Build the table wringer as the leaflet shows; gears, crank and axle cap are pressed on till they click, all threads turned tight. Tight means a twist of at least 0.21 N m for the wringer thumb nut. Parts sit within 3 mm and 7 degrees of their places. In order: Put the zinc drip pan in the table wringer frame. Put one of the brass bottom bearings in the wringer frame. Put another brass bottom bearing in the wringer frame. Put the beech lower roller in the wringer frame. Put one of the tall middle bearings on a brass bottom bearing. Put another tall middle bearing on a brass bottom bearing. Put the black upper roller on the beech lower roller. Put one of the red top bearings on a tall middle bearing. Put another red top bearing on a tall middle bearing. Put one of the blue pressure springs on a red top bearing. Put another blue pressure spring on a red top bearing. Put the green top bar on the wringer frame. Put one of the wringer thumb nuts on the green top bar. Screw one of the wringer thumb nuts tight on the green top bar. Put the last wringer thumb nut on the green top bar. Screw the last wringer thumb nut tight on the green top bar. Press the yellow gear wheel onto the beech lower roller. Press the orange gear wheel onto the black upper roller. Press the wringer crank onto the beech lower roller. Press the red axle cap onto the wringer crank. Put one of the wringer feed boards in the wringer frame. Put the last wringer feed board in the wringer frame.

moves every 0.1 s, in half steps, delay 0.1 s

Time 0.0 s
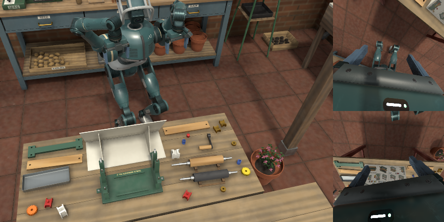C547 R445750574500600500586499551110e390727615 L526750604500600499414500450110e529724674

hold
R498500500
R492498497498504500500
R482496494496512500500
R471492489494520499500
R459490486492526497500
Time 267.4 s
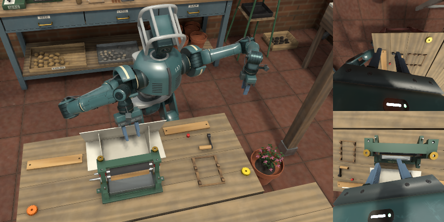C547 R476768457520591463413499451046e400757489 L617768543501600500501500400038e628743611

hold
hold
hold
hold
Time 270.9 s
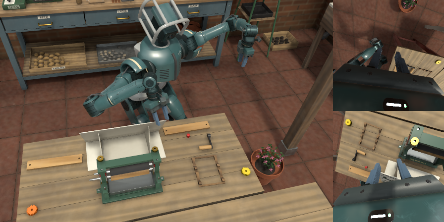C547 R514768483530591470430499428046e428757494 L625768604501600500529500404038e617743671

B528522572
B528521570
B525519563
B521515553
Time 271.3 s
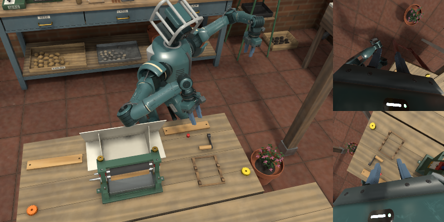C547 R555768487535591477447499415046e469757481 L639768629501600500548500412038e616743692

B515511539
B509506523
hold
hold
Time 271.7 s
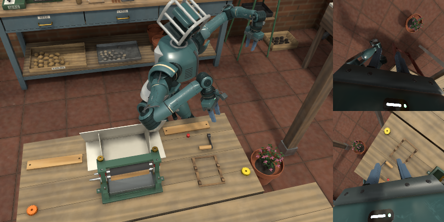C547 R574768493537591480455499410046e493757477 L643768643500600500556500417038e614743705

hold
hold
hold
R522500506498508500523
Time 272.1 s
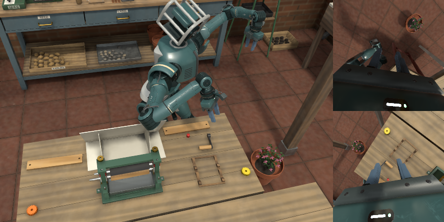C547 R573768492538591480455499411046e493757477 L643768642501600500556500417038e614743705

R545500512498516498500
R574502521496528496500
R596504527494536495500
R608518522492542495500
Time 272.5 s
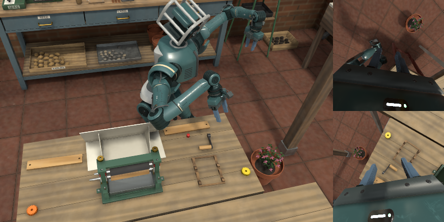C547 R585768496536589473442499418069e504754476 L643768642501600500556500417038e614743705

R611540513493546493500e617474521
R595568491493544493500e584488520
R575586473493538493500e559512514
R552604457494530495500e538536506
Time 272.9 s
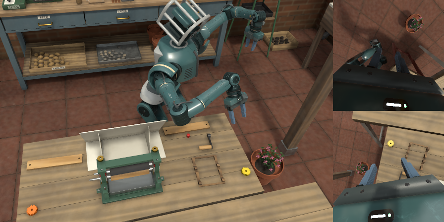C547 R606779497528586458420497440069e528750479 L643768642501600500556500417038e614743705

R537612447496524496500e518544500
R530614443496520496500
R526614442496520496500
R526616442496520498500
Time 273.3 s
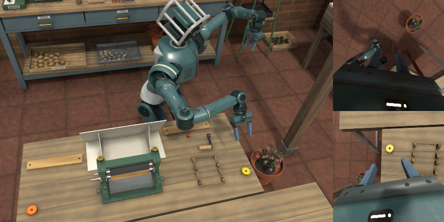C547 R614801486522584451410498455069e534758480 L643768642501600500556500417038e614743705

R525614444496520498500
R523608448496520498500
R519596452496518496500
R514572461498512498500
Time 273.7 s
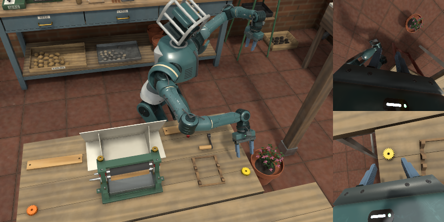C547 R620824476516583446405498469069e539769482 L643768642501600500556500417038e614743705

R509550473498508498500
R503526486
hold
hold
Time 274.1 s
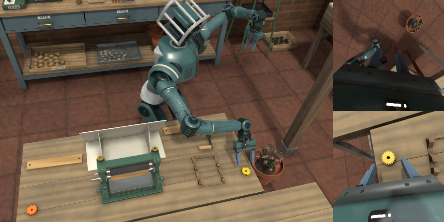C547 R622833471514582444403499474069e542774483 L643768642501600500556500417038e614743705

hold
hold
R503514486e508500503
R506528474
R507532471502502500500
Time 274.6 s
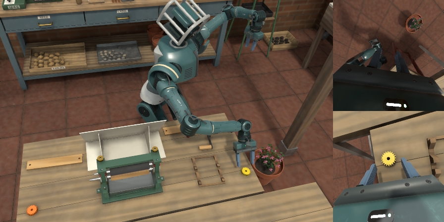C547 R622835469514582444403499474069e542774483 L643768642501600500556500417038e614743705

R504528476
R506524480500500500500
R504522484
R501514490
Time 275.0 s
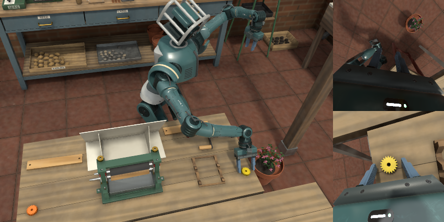C547 R623841464514582445403499475069e543776484 L643768642501600500556500417038e614743705

hold
hold
R502500500500500500460
R500500500500500500460
R500500500500500500460
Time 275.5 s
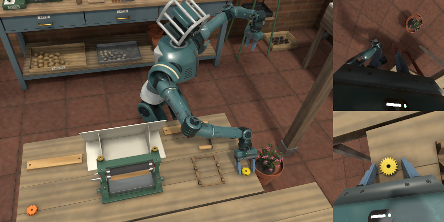C547 R623842463514582444403499475068e543777485 L643768642501600500556500417038e614743705

R500500500500500500460
R500500500500500500460
R500500500500500500460
R500500500500500500490
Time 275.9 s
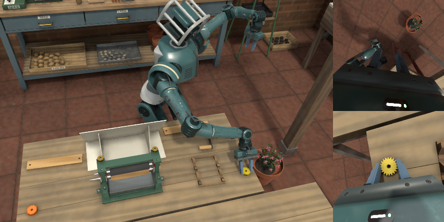C547 R623842463514582445403499475042e543777485 L643768642501600500556500417038e614743705

R500500500500500500490
R500500500500500500490
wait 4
R500478500
R500452500
R500418500
R500396500
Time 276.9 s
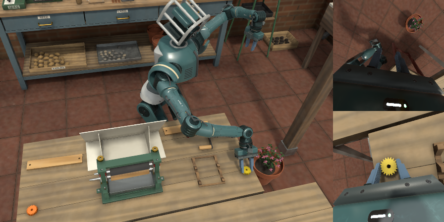C547 R623838463514582445403499475042e543775484 L643768642501600500556500417038e614743705

R500380500
R500374500e496442496 Le500500500
R500372500
R500370500
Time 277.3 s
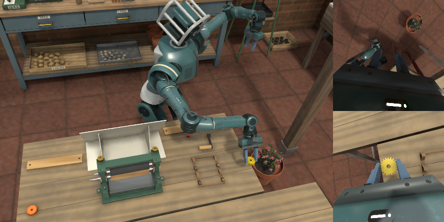C547 R623814463514582445403499475042e541765482 L643768642501600500556500417038e614743705

R500372500
R500372500
R500380500
R502392500
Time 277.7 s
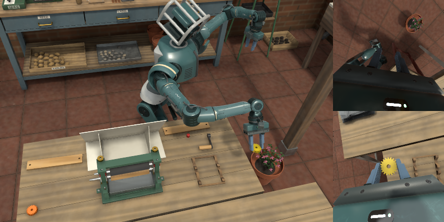C547 R623787463514582445403499475042e542754483 L643768642501600500556500417038e614743705

R502418500
R500446500
R500474498
hold
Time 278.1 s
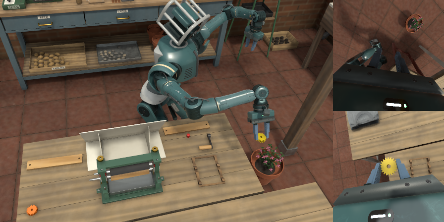C547 R623769464513582445403499475042e544746486 L643768642501600500556500417038e614743705

R500500500
hold
B499499499
B496495493
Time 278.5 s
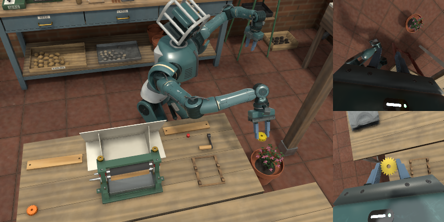C547 R623767464514582444403499475042e544746487 L643768642501600500556500417038e614743705

B489488482
B482480469
B476474461
B474471458
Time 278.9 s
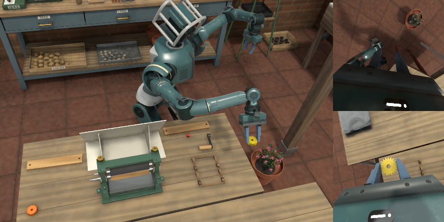C547 R607767455510582444402499481042e533746483 L638768632500600500551500414038e613743698

B476473461
B481479468
B488487479
B495494491
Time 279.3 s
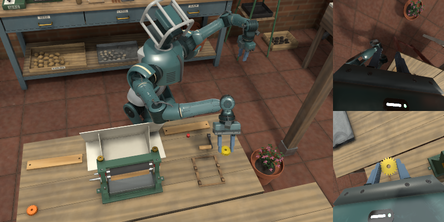C547 R576767441504582443400500492042e504746478 L626768614501600500542500409038e608742682

B497494492
B493488485
B488479474
B484472466
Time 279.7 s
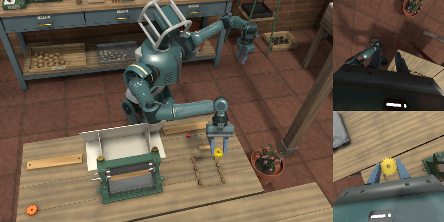C547 R567768437502582443400499495042e496746476 L623768608500600500538500408038e607743677

B483469462
B483470463
B485474468
B489480476
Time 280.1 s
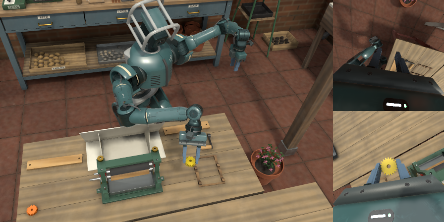C547 R535768425496582443400499506042e470746472 L609768589501600500528500404038e601743660

B494489486
hold
hold
hold
